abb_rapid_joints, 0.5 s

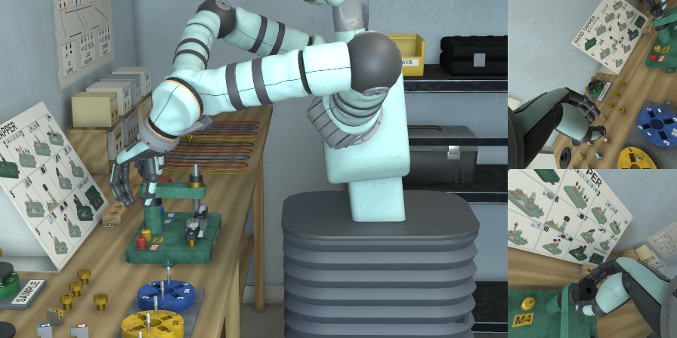R joints 125 18 -102 91 124 -105 167, 458 52 162, 0 0 -100, 77 -64 0, 37, tips 13 14 104, 20 63 105, 6 63 105. L joints 60 124 -62 114 137 -48 -6, 403 456 217, 0 0 -100, -94 34 0, 19, tips 13 -24 105, 20 -55 105, 5 -55 105. Torso joints 254. Base. Camera 127 1760 617, 6 -96 -26, -100 -6 -1
T_ROB_R: MoveAbsJ [124.6,17.8,-101.8,91.0,123.7,-104.9,167.5], vmax, fine, tool0;
T_ROB_R: g_MoveTo 37.2;
T_ROB_R: Set_thumb [12.6,13.7,104.3];
T_ROB_R: Set_index [20.5,63.4,105.5];
T_ROB_R: Set_middle [5.9,63.5,105.2];
T_ROB_L: MoveAbsJ [60.2,123.6,-62.0,113.7,137.0,-48.0,-5.8], vmax, fine, tool0;
T_ROB_L: g_MoveTo 18.7;
T_ROB_L: Set_thumb [12.5,-23.9,104.6];
T_ROB_L: Set_index [20.1,-55.4,105.2];
T_ROB_L: Set_middle [5.3,-54.9,105.0];
Set_torso [254.0];
Set_base [0.0,0.0,0.0];

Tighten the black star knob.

T_ROB_R: MoveAbsJ [123.9,18.6,-100.8,92.5,120.7,-104.3,164.5], vmax, fine, tool0;
T_ROB_R: g_MoveTo 23.5;
T_ROB_R: Set_thumb [12.1,13.4,104.4];
T_ROB_R: Set_index [20.5,64.2,105.5];
T_ROB_R: Set_middle [5.9,64.1,105.2];
T_ROB_L: MoveAbsJ [60.2,123.7,-62.0,113.7,137.1,-48.0,-5.8], vmax, fine, tool0;
T_ROB_L: g_MoveTo 19.4;
T_ROB_L: Set_thumb [12.4,-23.1,104.4];
T_ROB_L: Set_index [20.1,-55.6,105.3];
T_ROB_L: Set_middle [5.2,-54.7,104.6];
Set_base [0.1,0.2,0.0];
